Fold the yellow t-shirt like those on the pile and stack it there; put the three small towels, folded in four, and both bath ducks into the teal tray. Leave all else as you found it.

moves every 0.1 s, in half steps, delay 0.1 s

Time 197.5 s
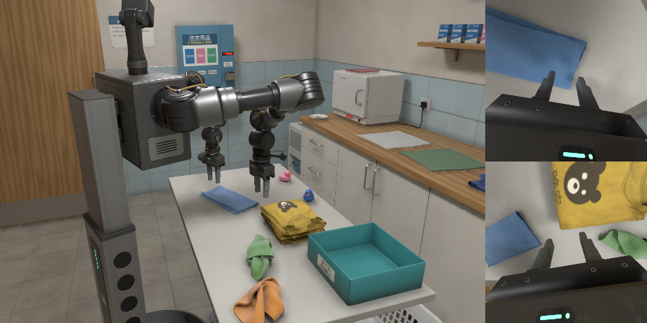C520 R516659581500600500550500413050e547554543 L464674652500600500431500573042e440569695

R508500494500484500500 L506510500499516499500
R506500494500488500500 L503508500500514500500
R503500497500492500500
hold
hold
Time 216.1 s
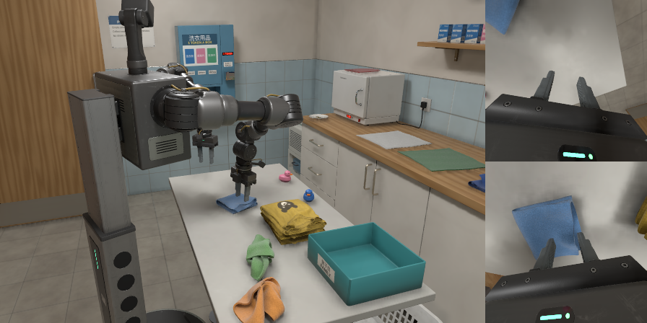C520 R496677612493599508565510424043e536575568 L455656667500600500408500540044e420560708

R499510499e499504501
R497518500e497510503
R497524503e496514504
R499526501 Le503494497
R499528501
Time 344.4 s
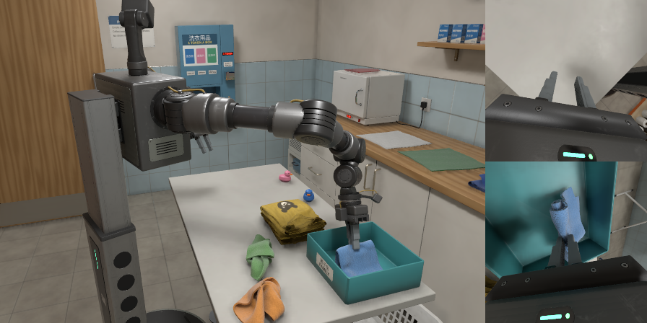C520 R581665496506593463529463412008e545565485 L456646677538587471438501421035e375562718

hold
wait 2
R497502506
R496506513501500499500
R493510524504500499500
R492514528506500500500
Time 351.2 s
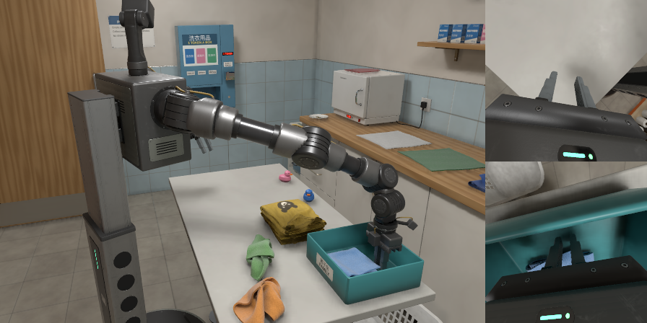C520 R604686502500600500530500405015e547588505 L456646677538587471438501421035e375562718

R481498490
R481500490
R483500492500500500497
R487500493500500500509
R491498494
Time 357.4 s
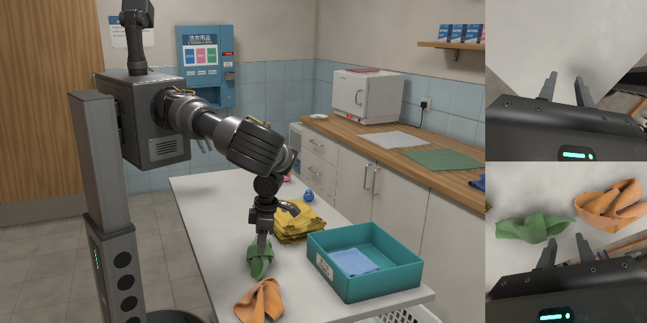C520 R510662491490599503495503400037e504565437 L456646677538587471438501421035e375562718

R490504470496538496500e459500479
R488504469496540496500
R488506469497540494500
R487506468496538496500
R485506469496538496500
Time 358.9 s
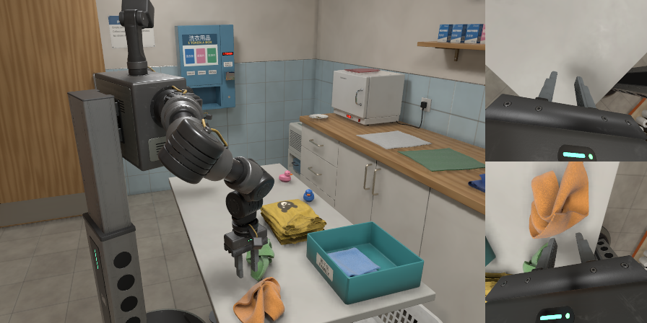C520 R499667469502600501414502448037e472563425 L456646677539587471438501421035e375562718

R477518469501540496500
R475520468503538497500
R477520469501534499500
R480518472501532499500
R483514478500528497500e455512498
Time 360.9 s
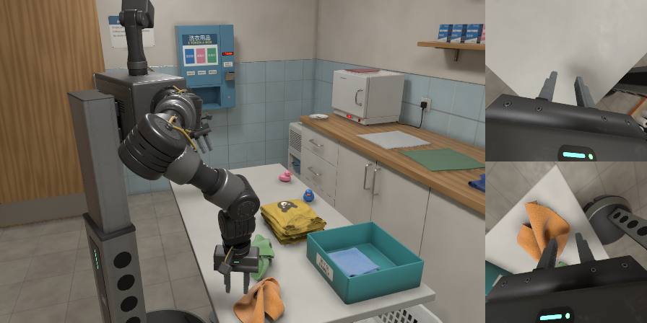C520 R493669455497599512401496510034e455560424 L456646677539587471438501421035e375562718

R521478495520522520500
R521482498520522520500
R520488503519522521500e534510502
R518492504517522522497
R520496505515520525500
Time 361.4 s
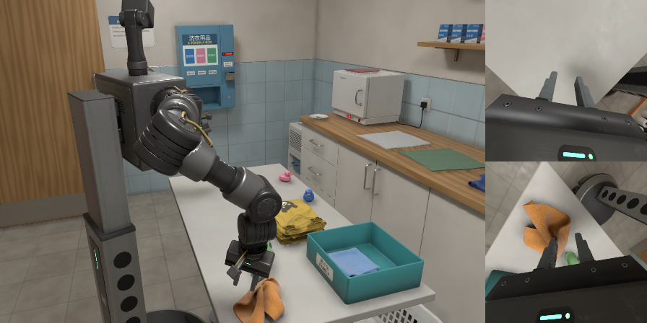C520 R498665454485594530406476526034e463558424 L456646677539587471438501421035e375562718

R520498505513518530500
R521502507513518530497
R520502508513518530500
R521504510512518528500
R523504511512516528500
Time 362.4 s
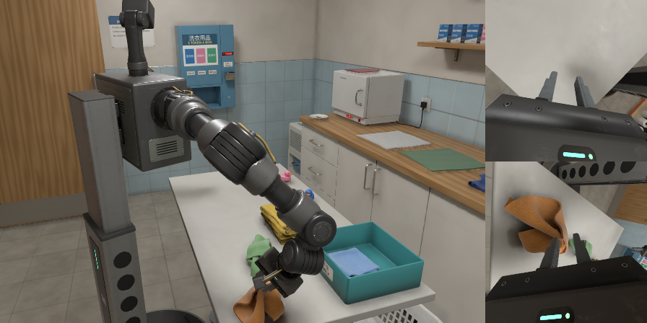C520 R509667458459572556437434540027e494566432 L456646677538588471438501421035e375562718

R509506503504506510500
R506504503
R501502501
hold
hold
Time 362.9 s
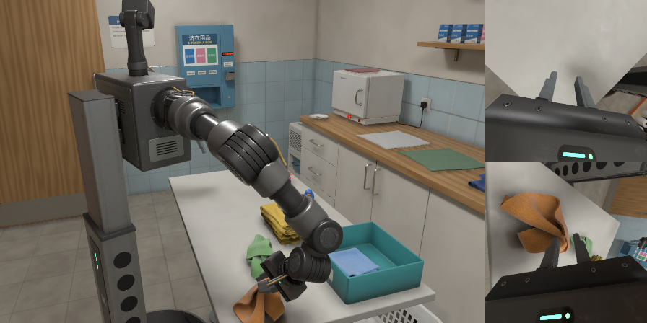C520 R510668459457568559442429540027e501568435 L456646677538587471438501421035e375562718

hold
R496504507e504492501
R492510511e504490501
R488518519e504494501
R483522523e500498500
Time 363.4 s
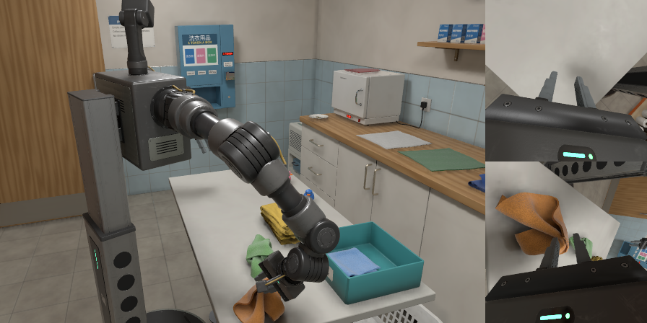C520 R509669460457568559442429540027e502567435 L456646677538588471438501421035e375562718

R482524527e504498501
R482524524e507498504
R485520521e509500503
R490514516e504498504
R493508510
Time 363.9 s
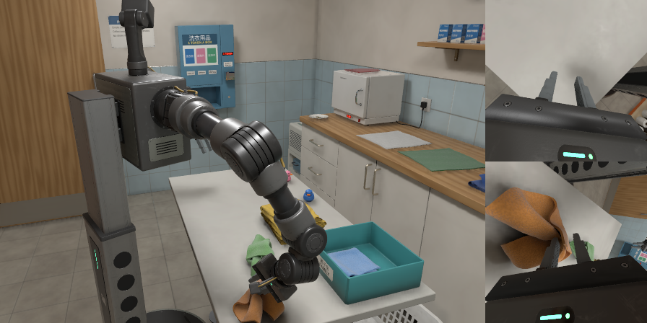C520 R505675466457568559442429540027e503567436 L456646677539587471438501421035e375562718

hold
hold
hold
hold
R499504501
R496506504500500500472
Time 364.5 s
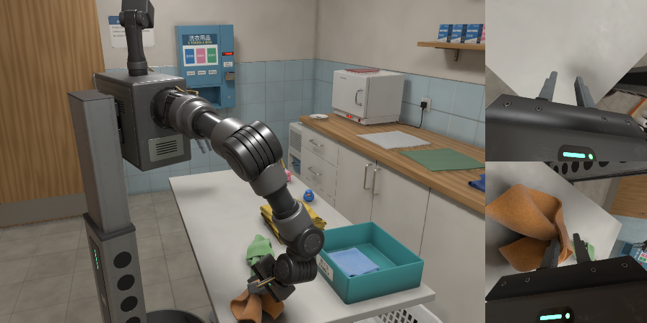C520 R505675467457568559442429540027e503567436 L456646677538587471438501421035e375562718

R496506504
hold
hold
hold
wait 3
R504490499
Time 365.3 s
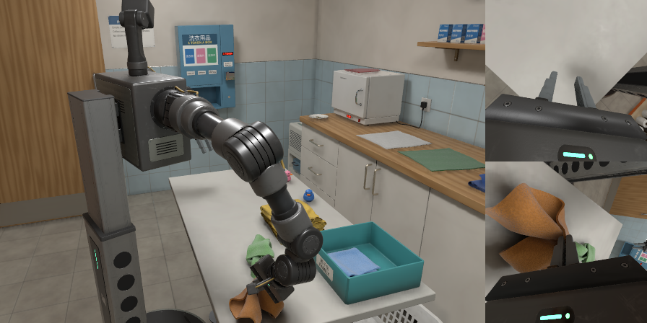C520 R504676468457568559442429540003e504567436 L456646677538587471438501421035e375562718

R507480496e497486497
R513468493499498501500e499482496
R514460491e494480494
R521450490497496500500
R527440487
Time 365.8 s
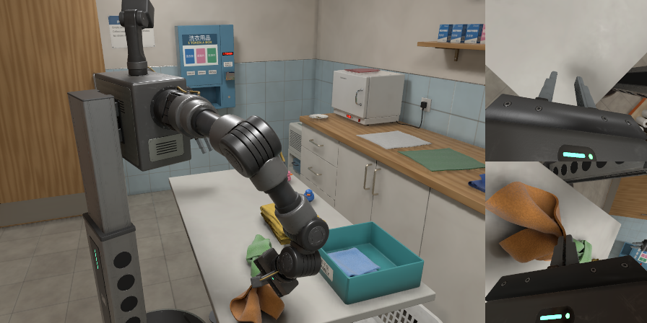C520 R507670466456569558442429541002e503564436 L456646677538587471438501421035e375562718

R532430484497496500500
R537424482499496501500
R542418482499494501500
R549416481499494499500
R555414478501494496500e526464517
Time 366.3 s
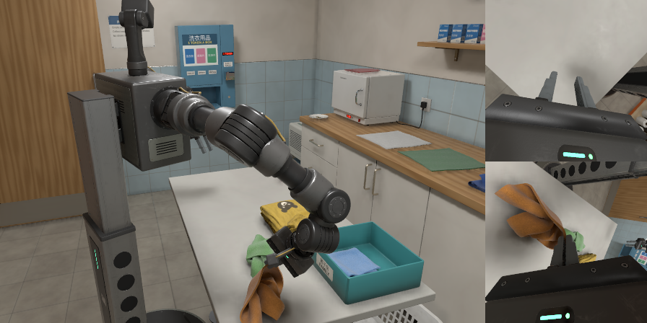C520 R515652462455571555440431540002e500558435 L456646677539587471438501421035e375562718

R556416477506494491500e536460526
R551430479507494493500e540472528
R542448485507494493500e534480525
R537458485506496494500e539480529
R532460484506496494500e540472533
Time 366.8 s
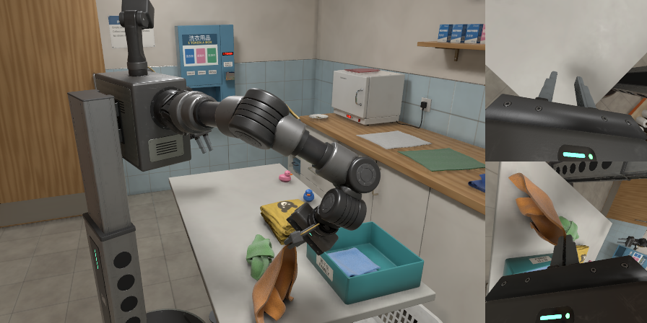C520 R527635457457571555434433535002e507551440 L456646677538587471438501421035e375562718

R534460485504496493500e542466538
R534460488504496493500e540460542
R534458488504496493500e537454545
R535458487504496493500e535458545
R542450485506496491500e533460546
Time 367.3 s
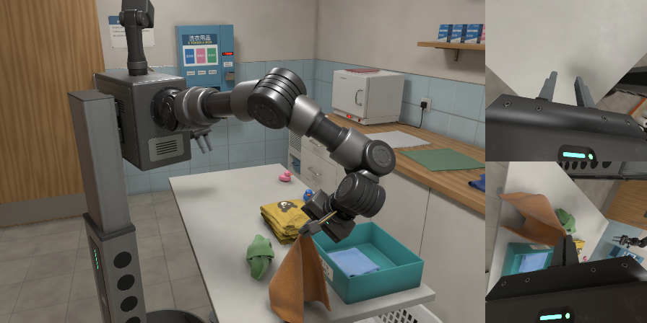C520 R535625454459572556430436530002e517542449 L456646677538588471438501421035e375562718

R551438485508494489500
R552432492508494486500
R547434501507494482500
R540438511507496476500
R536440518507498470500
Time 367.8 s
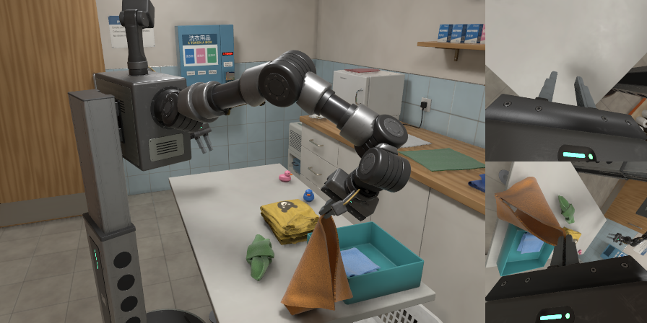C520 R547610452464573558421443523002e523533459 L456646677538588471438501421035e375562718

R533444524505500466500
R530446529507498465500
R529448536507498465500e417478442
R526448542507498465500e404486435
R523448551505500463500e396500429
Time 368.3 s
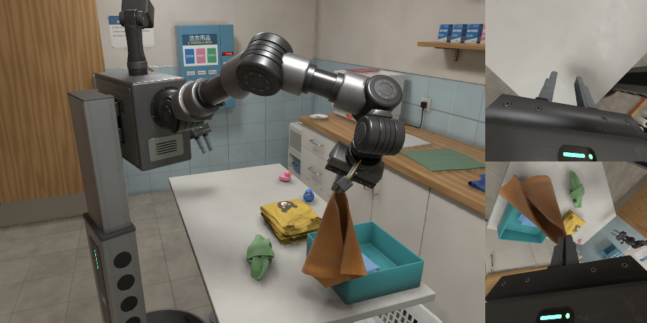C520 R555597459485577562408466520002e511525451 L456646677538587470438501421035e375562718

R518450553505500463500
R514454561507500465500
R511460563507500467500
R507466562505500469500
R504470557504500473500
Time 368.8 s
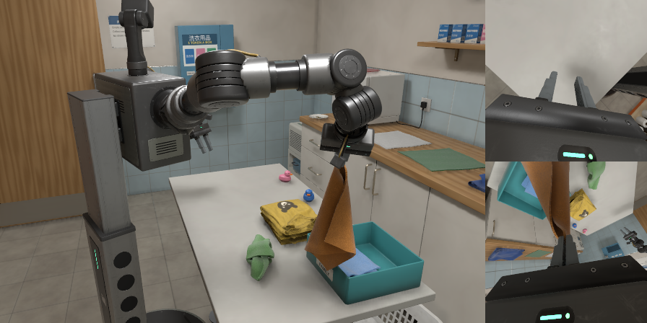C520 R559587473507576565402493519002e489530436 L456646677539587471438501421035e375562718

R501474551504500476500
R498478545504500482500
R498484540504500484500
R498488531503500489500
R499494518501500493500
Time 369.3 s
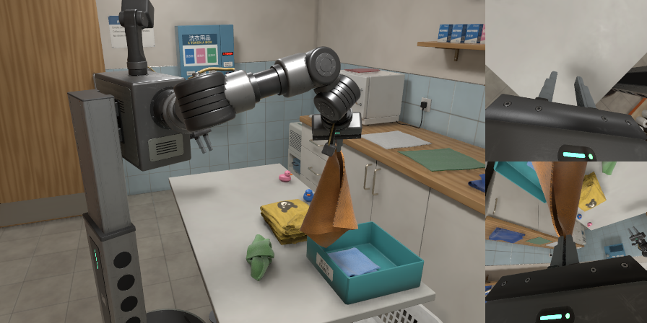C520 R559581484520572566402509519002e481540430 L456646677538587471438501421035e375562718

hold
hold
hold
hold
hold
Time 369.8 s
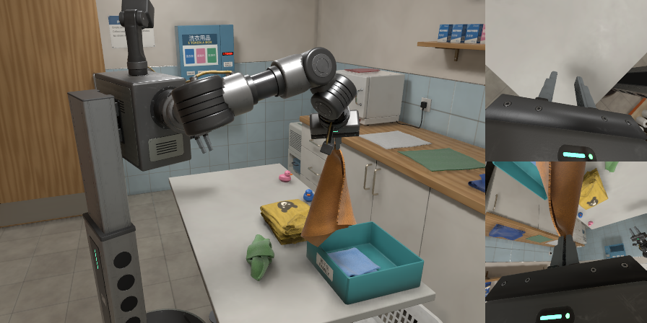C520 R559581485521571567402511519002e480541429 L456646677538587471438501421035e375562718

hold
hold
hold
hold
hold
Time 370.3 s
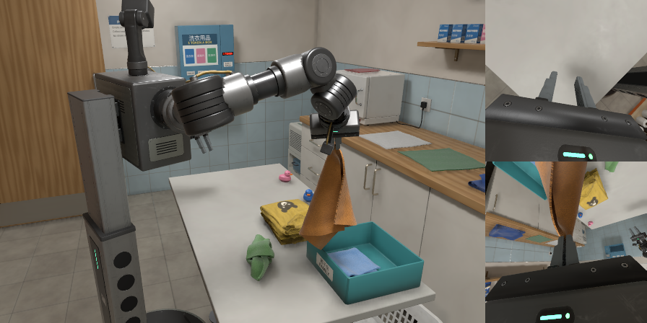C520 R559581485521571567402511519002e480541429 L456646677538587471438501421035e375562718

hold
hold
hold
hold
hold
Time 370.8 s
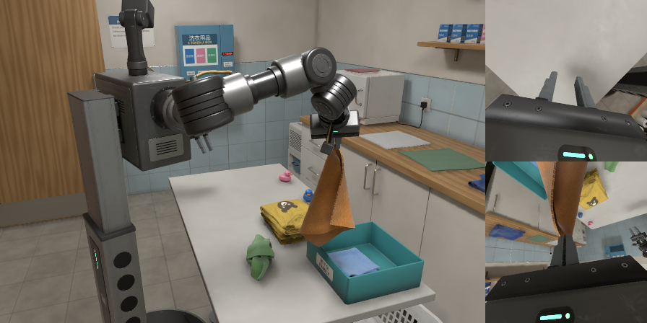C520 R559581485521571567402511519002e480541429 L456646677538587471438501421035e375562718

hold
hold
hold
hold
hold
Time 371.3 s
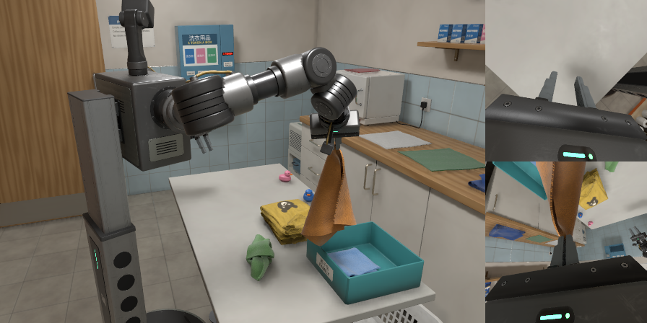C520 R559581485521571567402511519002e480541429 L456646677538587471438501421035e375562718

hold
hold
hold
hold
hold
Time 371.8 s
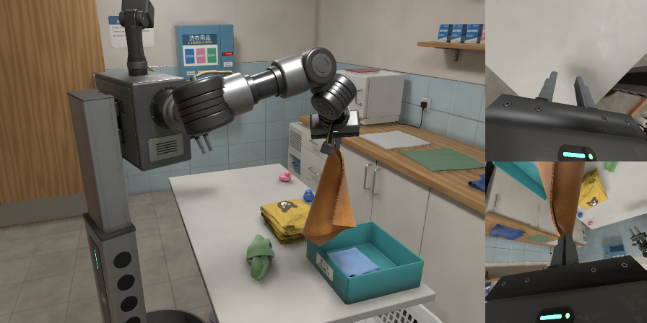C520 R559581485521571567402511519002e480541429 L456646677538587471438501421035e375562718

hold
hold
hold
hold
hold
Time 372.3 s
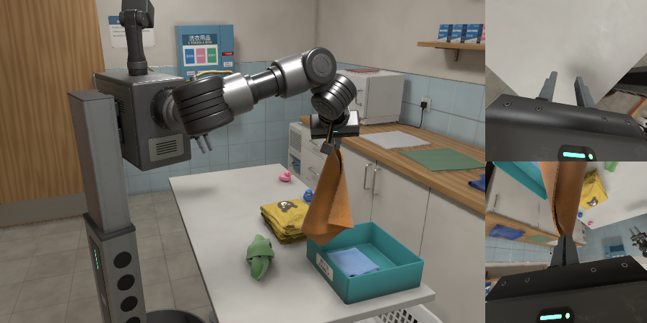C520 R559581485521571567402511519002e480541429 L456646677538587471438501421035e375562718

hold
hold
hold
hold
hold
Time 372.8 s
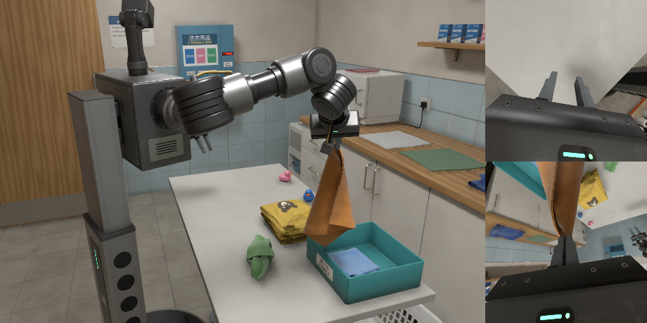C520 R559581485521571567402511519002e480541429 L456646677538587471438501421035e375562718

hold
hold
hold
hold
hold
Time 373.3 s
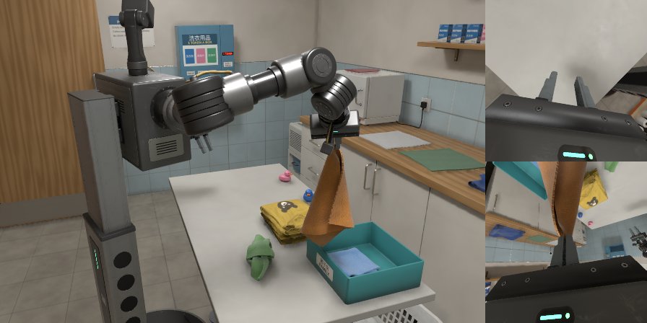C520 R559581485521571567402511519002e480541429 L456646677538587471438501421035e375562718

hold
hold
hold
hold
hold
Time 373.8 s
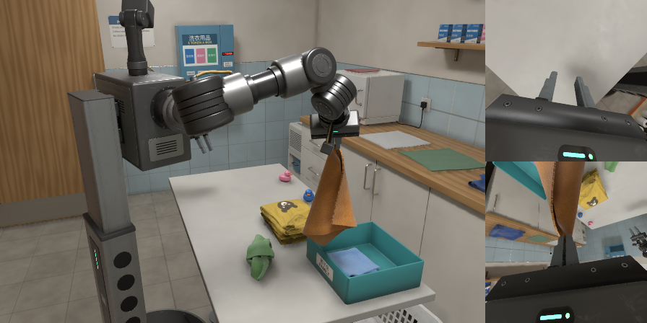C520 R559581485521571567402511519002e480541429 L456646677538587471438501421035e375562718

hold
hold
hold
hold
hold
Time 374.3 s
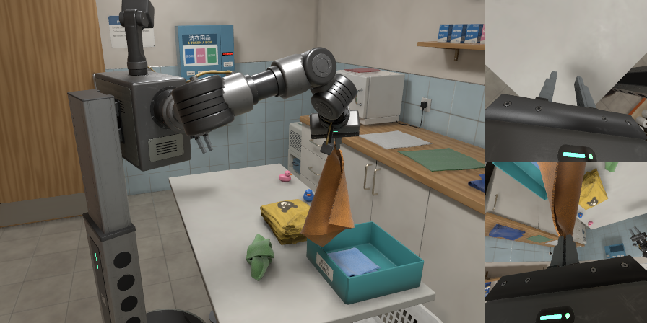C520 R559581485521571567402511519002e480541429 L456646677538587471438501421035e375562718

hold
hold
hold
hold
hold
hold
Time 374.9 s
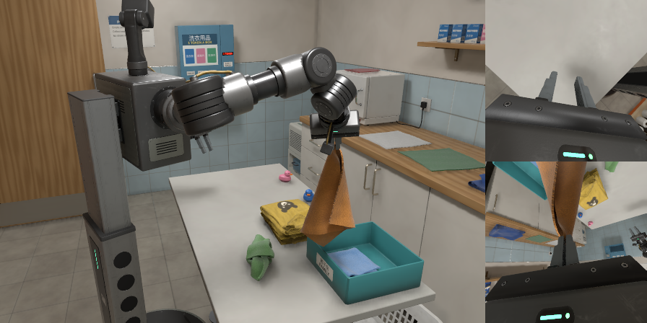C520 R559581485521571567402511519002e480541429 L456646677538587471438501421035e375562718

hold
hold
hold
hold
hold
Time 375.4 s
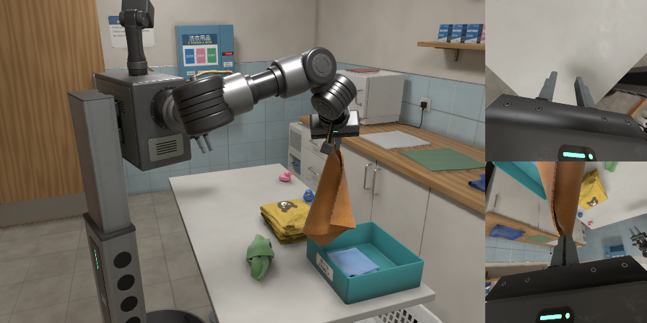C520 R559581485521571567402511519002e480541429 L456646677538587471438501421035e375562718

hold
hold
hold
hold
hold
hold
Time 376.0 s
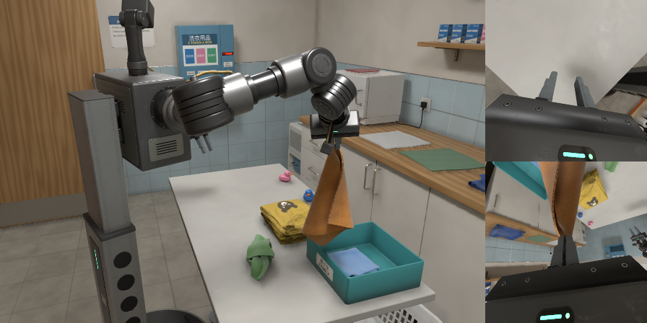C520 R559581485521571567402511519002e480541429 L456646677538587471438501421035e375562718

hold
hold
hold
hold
hold
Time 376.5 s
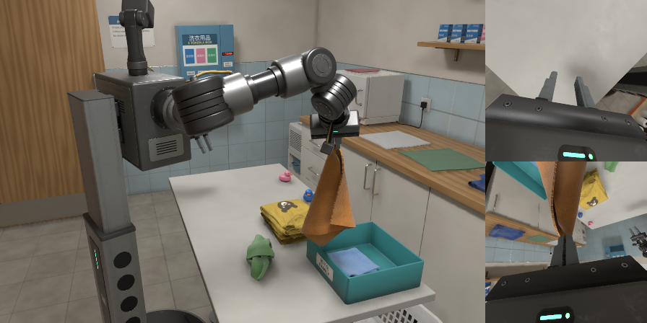C520 R559581485521571567402511519002e480541429 L456646677538587471438501421035e375562718

hold
hold
hold
hold
hold
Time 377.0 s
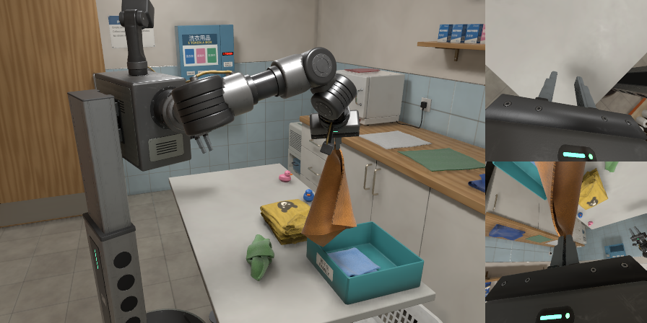C520 R559581485521571567402511519002e480541429 L456646677538587471438501421035e375562718

hold
hold
Re504510499
Re508522497
Re516530498
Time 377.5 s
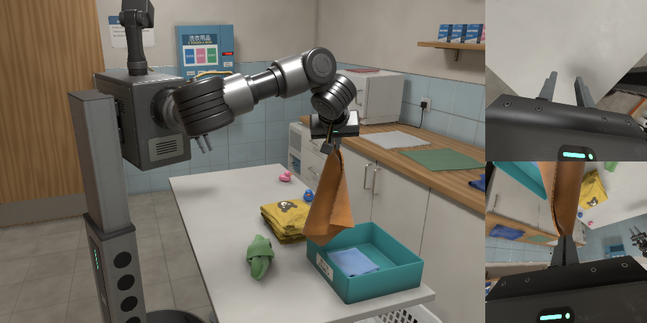C520 R558581485521571567402511519002e480542429 L456646677538587471438501421035e375562718

R503500506499498499500
R510500518497496494500 L503498500499500499500
R516500535494492489500 L504500499
R522498552493490485500 L506500500497500497500
R531498569490488482500 L507500498497500497500
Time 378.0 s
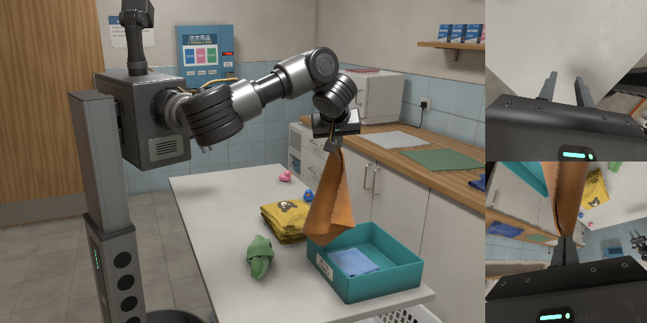C520 R561581490522572566402516516002e484546430 L457646677539587470438501421035e375562718

R538498581488486478500 L507498498497500497500
R542498594485484475500 L508498497497500497500
R544498601484482471500 L508500497496502496500
R543498605484482471500 L510500496497502494500
R538498604484480471500 L511498497497500494500
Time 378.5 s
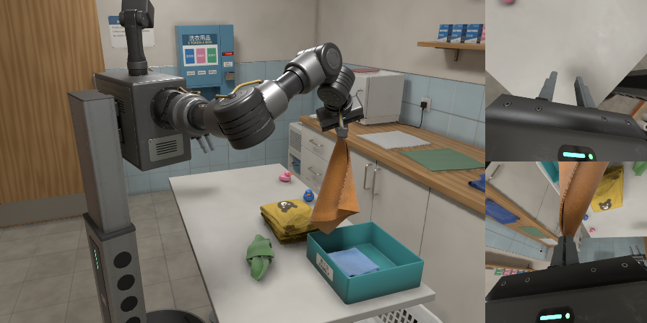C520 R569581508527574561406533502002e500549435 L459646677541585468438500422035e375563718

R531498586487484473500 L511498497496500496500
R521498559490488482500
R512498539493492487500 L504498499497500497500
R508496532494494489500 L503496497
R506498531494494489500 L503498497499500496500
